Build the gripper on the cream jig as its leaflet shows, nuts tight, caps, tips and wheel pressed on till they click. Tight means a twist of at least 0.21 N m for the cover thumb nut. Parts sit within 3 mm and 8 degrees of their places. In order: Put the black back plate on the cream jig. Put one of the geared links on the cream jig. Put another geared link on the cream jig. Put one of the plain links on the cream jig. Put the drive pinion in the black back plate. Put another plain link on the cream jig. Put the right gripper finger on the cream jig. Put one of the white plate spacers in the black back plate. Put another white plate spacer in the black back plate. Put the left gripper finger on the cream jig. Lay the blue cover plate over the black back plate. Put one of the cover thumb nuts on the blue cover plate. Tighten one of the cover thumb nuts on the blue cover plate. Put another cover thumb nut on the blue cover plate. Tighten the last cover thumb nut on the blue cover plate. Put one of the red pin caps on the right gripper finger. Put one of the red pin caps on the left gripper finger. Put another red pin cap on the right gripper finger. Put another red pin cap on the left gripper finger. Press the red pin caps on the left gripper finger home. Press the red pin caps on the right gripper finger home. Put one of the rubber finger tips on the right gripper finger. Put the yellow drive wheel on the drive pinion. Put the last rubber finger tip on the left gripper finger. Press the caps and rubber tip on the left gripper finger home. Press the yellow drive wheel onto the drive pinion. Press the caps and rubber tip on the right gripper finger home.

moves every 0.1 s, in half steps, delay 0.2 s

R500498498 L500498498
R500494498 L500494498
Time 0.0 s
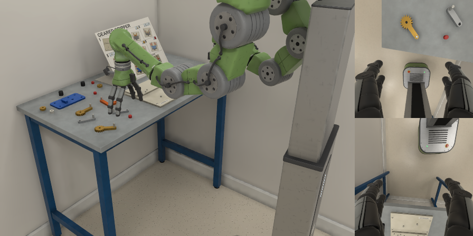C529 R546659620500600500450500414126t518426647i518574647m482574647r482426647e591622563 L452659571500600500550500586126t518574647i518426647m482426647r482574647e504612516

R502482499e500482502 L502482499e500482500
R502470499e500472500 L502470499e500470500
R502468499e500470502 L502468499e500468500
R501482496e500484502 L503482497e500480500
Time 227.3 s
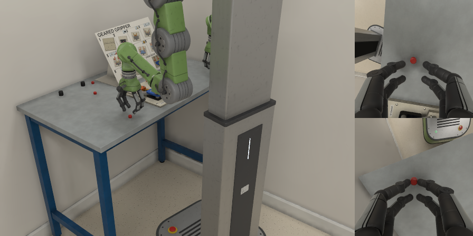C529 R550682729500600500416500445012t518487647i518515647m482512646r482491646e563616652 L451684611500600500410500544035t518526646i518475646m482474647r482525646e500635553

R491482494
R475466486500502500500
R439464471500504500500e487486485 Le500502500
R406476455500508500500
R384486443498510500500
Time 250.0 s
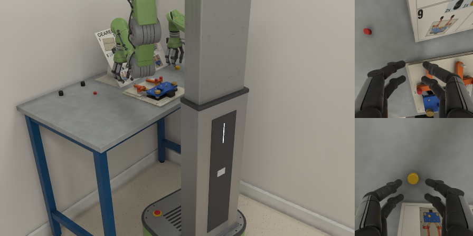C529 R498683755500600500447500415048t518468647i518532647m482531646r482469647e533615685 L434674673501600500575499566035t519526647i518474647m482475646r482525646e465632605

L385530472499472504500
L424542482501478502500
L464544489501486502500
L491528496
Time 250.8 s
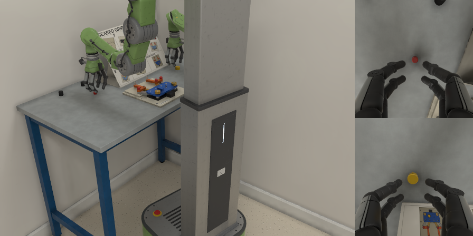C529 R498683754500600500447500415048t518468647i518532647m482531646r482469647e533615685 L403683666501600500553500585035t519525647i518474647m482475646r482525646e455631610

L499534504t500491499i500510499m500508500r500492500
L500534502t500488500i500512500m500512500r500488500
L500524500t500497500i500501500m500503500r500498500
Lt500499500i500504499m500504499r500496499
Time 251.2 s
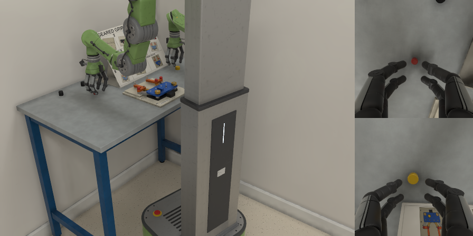C529 R498683755500600500447500415048t518468647i518532647m482531646r482469647e533615685 L403687667500600499553501585027t518522646i518478646m482477646r482523646e455631610

Lt500498500i500503500m500502500r500498500
L503502497t500499500i500502500m500502500r500499500
Lt500498499i500502499m500502499r500498499
Lt500498499i500502499m500503499r500497499
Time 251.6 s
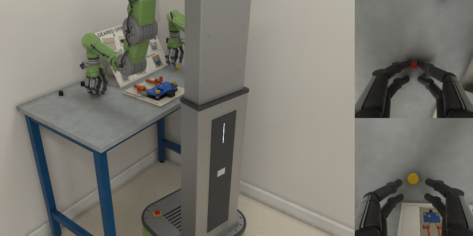C529 R498683755500600500447500415048t518468647i518532647m482531646r482469647e533615685 L403690667500600500553500585015t519516646i518485646m482484646r482516646e455631610

hold
hold
hold
L500498498
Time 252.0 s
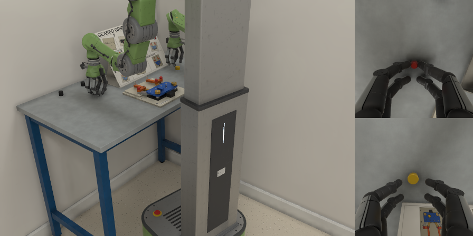C529 R498683755500600500447500415048t518468647i518532647m482531646r482469647e533615685 L403690667499600500553500585013t519515646i518486646m482487645r482513645e455631610

L500496498
L500488498
L500480498t500499500
L500472498
L502468499
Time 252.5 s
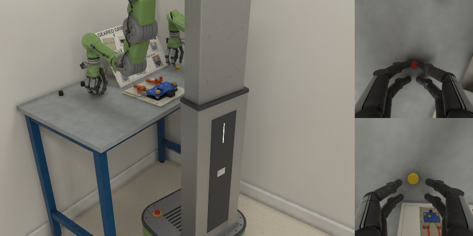C529 R498683755500600500447500415048t518468647i518532647m482531646r482469647e533615685 L403689667500600500553500585013t519515646i518486646m482487645r482513645e455631610

L502470499
L502476499
L500486500
hold
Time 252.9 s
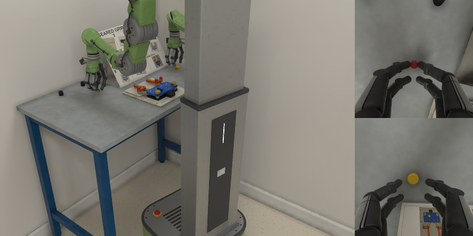C529 R498683755500600500447500415048t518468647i518532647m482531646r482469647e533615685 L403683667499600500553500585013t519515646i518486646m482487645r482513645e455631610

hold
hold
L511478497500496500500
L525460498500494500500
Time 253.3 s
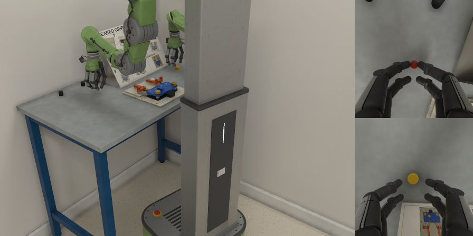C529 R498683755500600500447500415048t518468647i518532647m482531646r482469647e533615685 L403682667500600500553500585013t519515646i518486646m482487645r482513645e455631611

L564458499500488500500
L601470500500480500500
L630482500500474498500
L640492501500472498500
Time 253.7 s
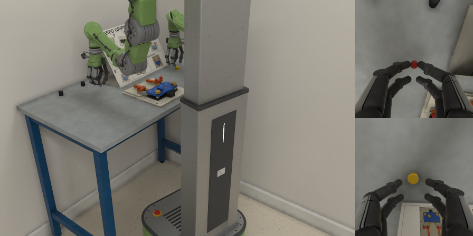C529 R498683755500600500447500415048t518468647i518532647m482531646r482469647e533615685 L408676667499600500549500587013t519515646i518486646m482487645r482513645e457631609

L644500500499472498500
L642502499499472498500
L638504500500474498500
L626506499501476496500e510512474
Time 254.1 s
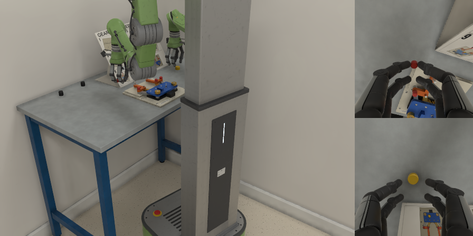C529 R498683755500600500447500415048t518468647i518532647m482531646r482469647e533615685 L436673667499600500532500595013t519515646i518486646m482487645r482513645e467633600

Re500496502 L597512497501482496500
L566516497500488498500
L533510498500494498500
hold
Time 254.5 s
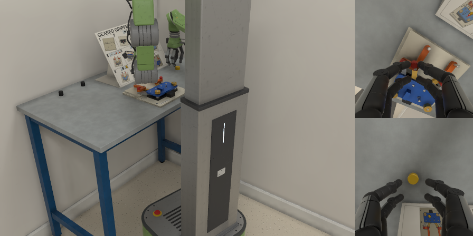C529 R498683755500600500447500415048t518468647i518532647m482531646r482469647e533615685 L461675667499600500516500599013t519515646i518486646m482487645r482513645e470635594

L500500498
L500500498500500498500
L500500498
hold
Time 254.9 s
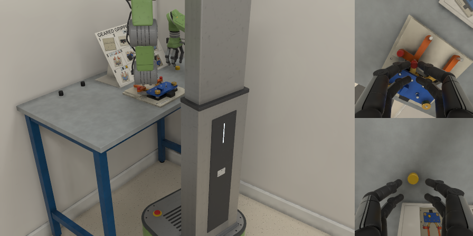C529 R498683755500600500447500415048t518468647i518532647m482531646r482469647e533614685 L465676667500600500514500599013t519515646i518486646m482487645r482513645e470635593

hold
L500504500
L500508500
L498510500
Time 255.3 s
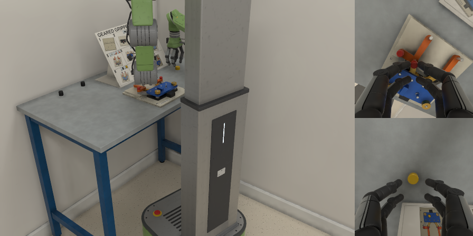C529 R498683755500600500447500415048t518468647i518532647m482531646r482469647e533614685 L465676667500600500513500599013t519515646i518486646m482487645r482513645e470635593

L500508498
L500508498
L500508498
L500508498
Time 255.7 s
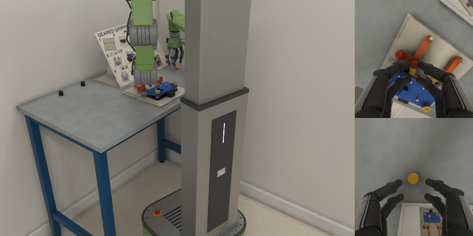C529 R498683755500600500447500415048t518468647i518532647m482531646r482469647e533614685 L465679667500600500513500599013t519515646i518486646m482487645r482513645e470635593

hold
L500502498
hold
hold
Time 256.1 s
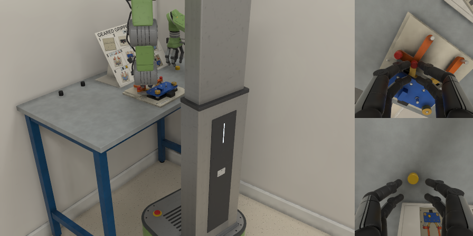C529 R498683755500600500447500415048t518468647i518532647m482531646r482469647e533614685 L465680667500600500513500599013t519515646i518486646m482487645r482513645e470635592

hold
Li500501500
L500500498t500501500i500501500
Li500499500m500499500r500501500
Lt500502500i500498500m500498500r500502500
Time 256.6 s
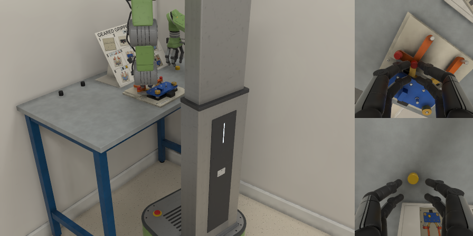C529 R498683755500600500447500415048t518468647i518532647m482531646r482469647e533614685 L465680667500600500513500599013t519515646i518485646m482487645r482513645e470635592

Lt500503500i500497500m500497500r500503500
L500494498t500503500i500496500m500496500r500504500
L500482498i500496500
L499470498500498500500t500501500m500497500r500503500
L493472496500488500500t500501500m500497501r500503501
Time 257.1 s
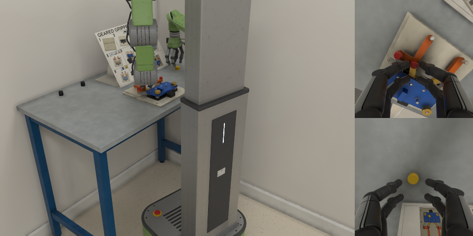C529 R498683755500600500447500415048t518468647i518532647m482531646r482469647e533614685 L465680667500600500514500599019t519518646i518483646m482485645r482515645e470635592

L482478498500472500500t500501500
L476488498498440500500m500498501r500502501
L469494499498410500500i500499501
L468500496500394500500
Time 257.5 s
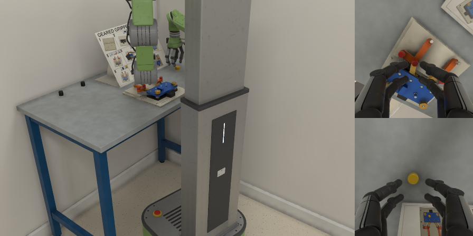C529 R498683755500600500447500415048t518468647i518532647m482531646r482469647e533614685 L463675667500600500504500600023t519519646i518480646m482481646r482519646e470635593

L468500496500396502500t500501500
L474500498500418502500
L480500499500444500500
L488500497500472500500
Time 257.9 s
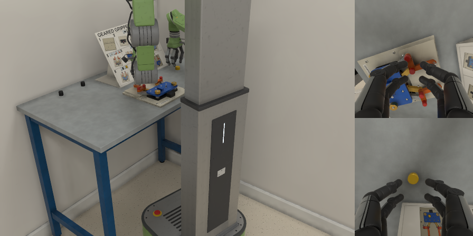C529 R498683755500600500447500415048t518468647i518532647m482531646r482469647e533614685 L457674667500600500440500580025t519520646i518479647m482480646r482520646e470635595

L497500497
hold
L500500498500500500500
hold
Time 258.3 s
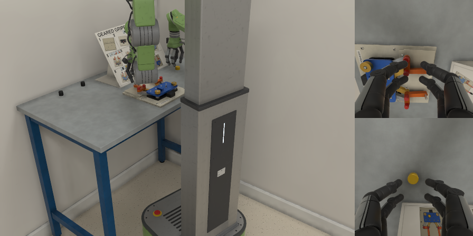C529 R498683755500600500447500415048t518468647i518532647m482531646r482469647e533614685 L454674667500600500421500562025t519521646i518479647m482480646r482520646e470635596

L500500498
L500506498
L500510498502500500500
L500510498
L500508498
L501510496
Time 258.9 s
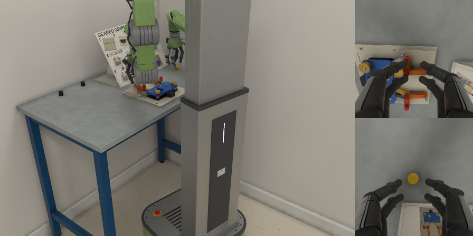C529 R498683755500600500447500415048t518468647i518532647m482531646r482469647e533614685 L454676667500600500421500562025t519521646i518479647m482480646r482520646e470636595

L500514498
L500522498
L500530498m500499501
Lm500497502
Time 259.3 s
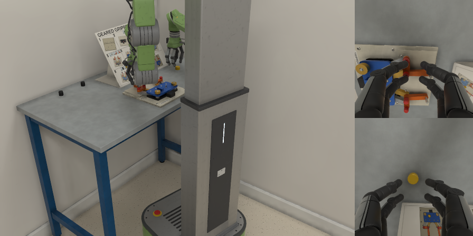C529 R498683754500600500447500415048t518468647i518532647m482531646r482469647e533614685 L454677667500600501421500562024t519521646i518480646m482481646r482520646e470636595

L499526498i500497503
L496526499i500496504m500494504
Li500494505m500493504
L496522499m500492505
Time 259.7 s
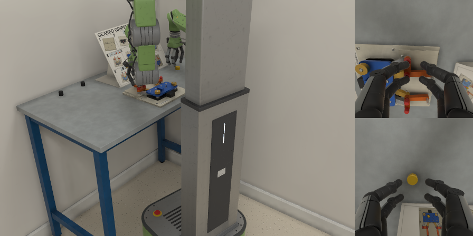C529 R499682754500600500447500415048t518468647i518532647m482531646r482469647e532614685 L454678667501600501421500561022t519521646i518483643m482484644r482520646e470636595

L497512497i500493506m500492505
L497498497i500493506m500491505
L499488496i500493505
L502478500i500493504m500492503
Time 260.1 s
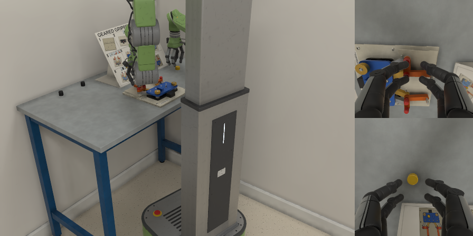C529 R499683754500600500447500415048t518468647i518532647m482531646r482469647e533614685 L454678667501600500421501562023t519521646i518482645m482482645r482520646e470636595

L522480522m500498501
L544488550i500502498m500504498
L567496580i500505496m500505497
L578498601m500504498
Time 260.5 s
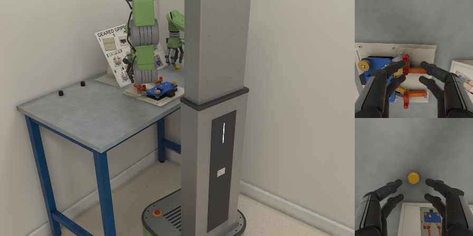C529 R498683755500600500447500415048t518468647i518532647m482531646r482469647e533614685 L455675669500600500421500562030t519521646i518474650m482474649r482520646e469636597

L574498596
L556500573
L531504540
L512510511
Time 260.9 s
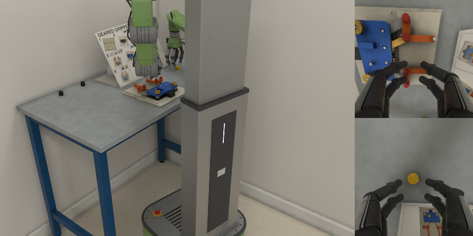C529 R498683755500600500447500415048t518468647i518532647m482531646r482469647e533614685 L470674687500600500421500562025t519521646i518479646m482479647r482520646e470633613

L501508496
L499506494
L499510498
L499516498
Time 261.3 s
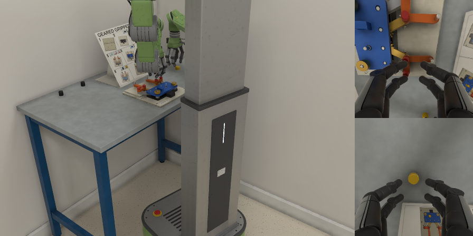C529 R498683755500600500447500415048t518468647i518532647m482531646r482469647e533614685 L474676693500600500421500562025t519521646i518480646m482479647r482520646e471632618

L498522500
L499530498i500500501
L499528498i500499502
L497526497i500498503
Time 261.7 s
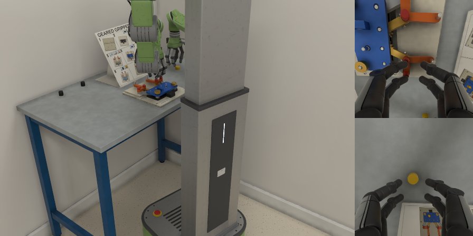C529 R498683754500600500447500415048t518468647i518532647m482531646r482469647e533614685 L474677693501600501421500562024t519521646i518480645m482481646r482520646e471633617

Li500497504m500496503
Li500496504
L494524499i500495504m500495503
L495512497i500495505m500495504
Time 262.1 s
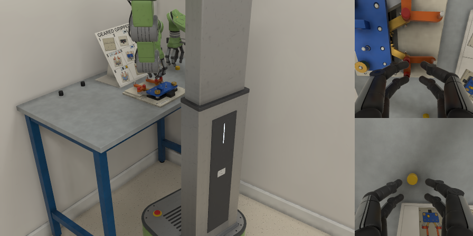C529 R499682754500600500447500415048t518468647i518532647m482531646r482469647e532614685 L475678693501600500421501562022t519521646i518482644m482482644r482520646e471632618

L495498497i500495505m500494504
L497488497i500495504
L495480495m500496502
L484480482501502502500m500501500
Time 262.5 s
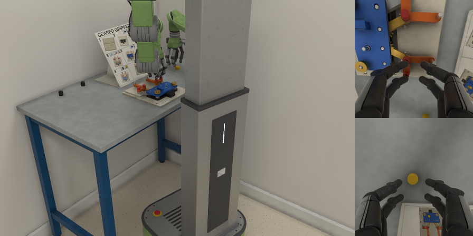C529 R498683754500600500447500415048t518468647i518532647m482531646r482469647e533614685 L474677693501600500421501562024t519521646i518480647m482480647r482520646e471632618

L463488466501504502500i500501498m500503498
L434500449500510500500i500503497
L409502441500516500500
L390504436500520500500i500501499
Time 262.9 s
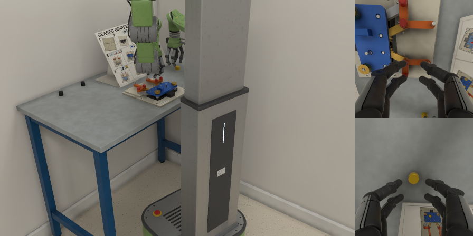C529 R498683755500600500447500415048t518468647i518532647m482531646r482469647e533614685 L470674690500600500422500563028t519521646i518477649m482478648r482520646e470633615

L381504438500522500500
L375504445500524502500
L373502455500526502500
L367504470500526502500
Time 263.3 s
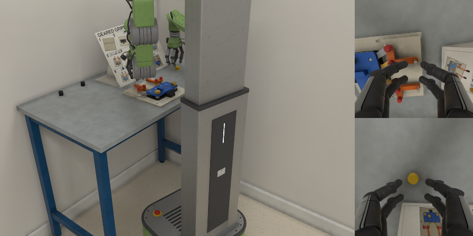C529 R498683755500600500447500415048t518468647i518532647m482531646r482469647e533614685 L449675678501600501431500572025t519521646i518480646m482479647r482520646e467634606

L365502488499526504500
L366502511499526504500
L367502532500526502500
L372502552500526502500
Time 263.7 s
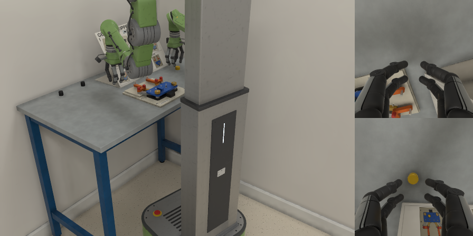C529 R498683755500600500447500415048t518468647i518532647m482531646r482469647e533614685 L422676672501600501445500584025t519521646i518480646m482479647r482520646e461633609

L383500566500524502500
L397504578501522504500
L413510580503520505500
L440518562503514503500
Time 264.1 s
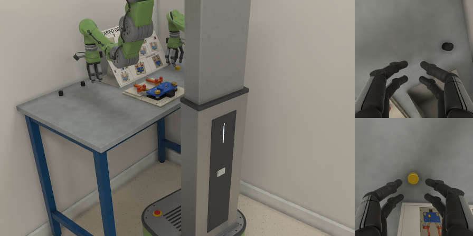C529 R498683755500600500447500415048t518468647i518532647m482531646r482469647e533614685 L396677682502600499461501592025t519521646i518480646m482479647r482520646e445626624

L466522539503510503500
L488516516
L499506504
hold
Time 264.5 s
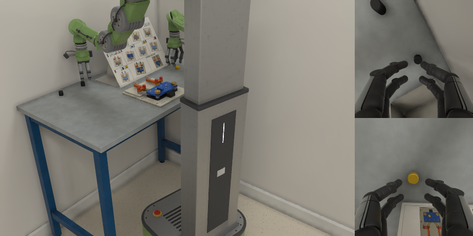C529 R498683755500600500447500415048t518468647i518532647m482531646r482469647e533614685 L383681695501600499472501596025t519521646i518480646m482479647r482520646e433614637

hold
hold
L500498500
hold
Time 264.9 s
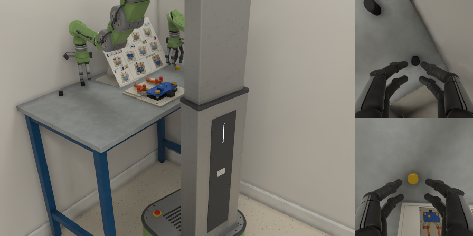C529 R498683754500600500447500415048t518468647i518532647m482531646r482469647e533614685 L382682696500600501472499596025t519521646i518480646m482479647r482520646e433614637

L500496498
hold
hold
hold
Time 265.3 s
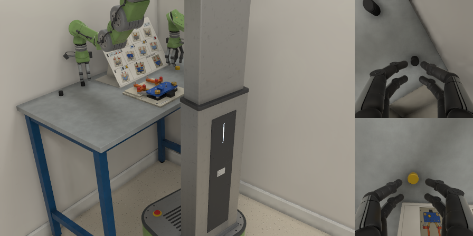C529 R498683755500600500447500415048t518468647i518532647m482531646r482469647e533614685 L382682696500600501472499596025t519521646i518480646m482479647r482520646e433614637

hold
L503500503498500500500t500503500i500496500m500497500r500504500
L505500505t500508500i500492500m500492500r500509500
hold
hold
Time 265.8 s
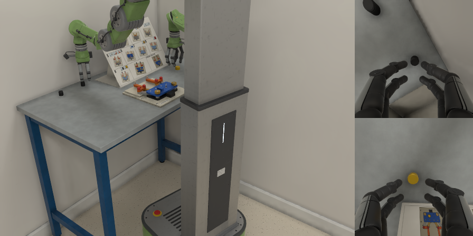C529 R498683755500600500447500415048t518468647i518532647m482531646r482469647e533614685 L382682696500600500472500596029t519523646i518478646m482478647r482522646e433614637

hold
hold
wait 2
L500516498t500495500i500505500m500506500r500495500
L500534498t500490500i500511500m500511500r500489500
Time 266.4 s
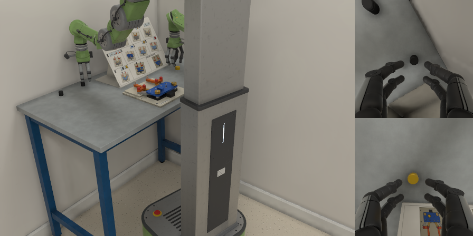C529 R498683755500600500447500415048t518468647i518532647m482531646r482469647e533614685 L383682697500600500472500596041t519529646i518472646m482472647r482529646e433613638

L501534496t500489500i500512500m500512500r500489500
L503522497t500499500i500502499m500503499r500498499
L500510498502502500500t500498500i500504499m500505499r500496499
Lt500496500i500503500m500503500r500496500
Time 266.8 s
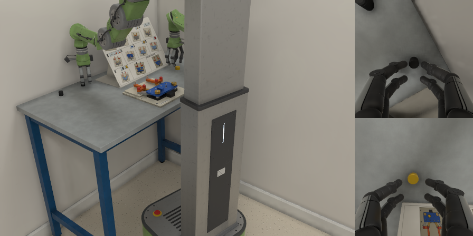C529 R498683755500600500447500415048t518468647i518532647m482531646r482469647e533614685 L383687697500600499472501596023t519520646i518480647m482480647r482520646e432612639

Lt500497499i500504499m500504499r500497499
Lt500498499i500503499m500503499r500498499
Lt500498499i500505499m500503499r500497499
Li500504500
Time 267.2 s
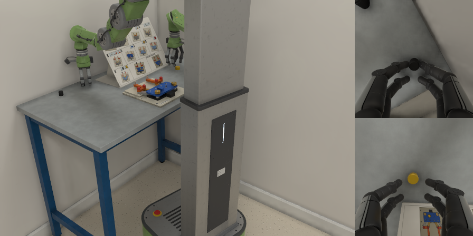C529 R498683755500600500447500415048t518468647i518532647m482531646r482469647e533614685 L382689697500600500473500596018t519517646i518483646m482485646r482516646e432612638

Lt500497500
Li500503499
L503496497
L503492497
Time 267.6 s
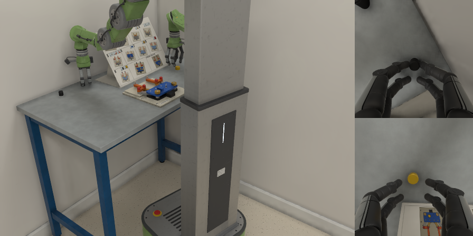C529 R498683755500600500447500415048t518468647i518532647m482531646r482469647e533614685 L382689697500600500473500596017t519518646i518484646m482487645r482514645e432612638

L500486498
L500480498
L500472498
L503468497
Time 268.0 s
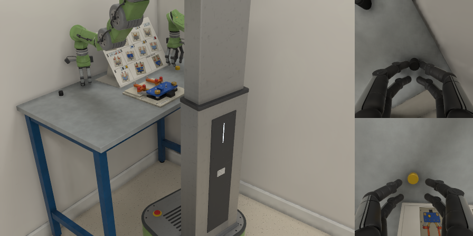C529 R498683755500600500447500415048t518468647i518532647m482531646r482469647e533614685 L382687697500600500473500596017t519517647i518484646m482487645r482513645e432613638

L502470499
L502476499
L500486498
L501494496
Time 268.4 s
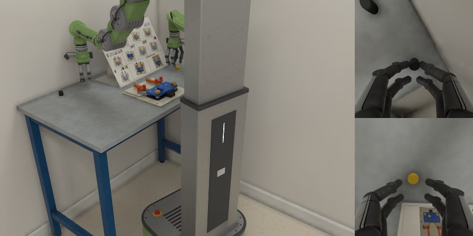C529 R498683755500600500447500415048t518468647i518532647m482531646r482469647e533614685 L382682697500600500473500596017t519517647i518484646m482488645r482513645e433613637

hold
hold
L509482490
L518466478
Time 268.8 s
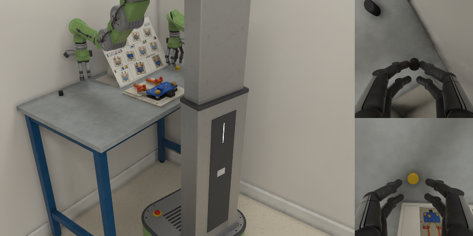C529 R498683755500600500447500415048t518468647i518532647m482531646r482469647e533614685 L382680697500600500473500596017t519517647i518484646m482488645r482513645e433613637

L540464452
L563474427499500498500
L587488414
Re497498503 L600494417497500495500e570556431
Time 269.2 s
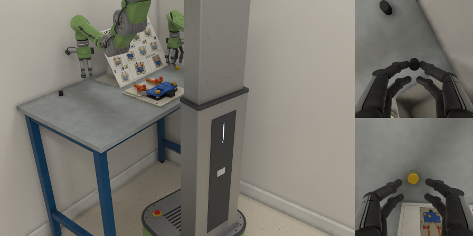C529 R498683755500600500447500415048t518468647i518532647m482531646r482469647e533614685 L388675690500600500473499596017t519517647i518484646m482488645r482513645e437618633

L615500433e572546433
L623500451495498495500e570534441
L628500480e560520455
L631502501e549514469
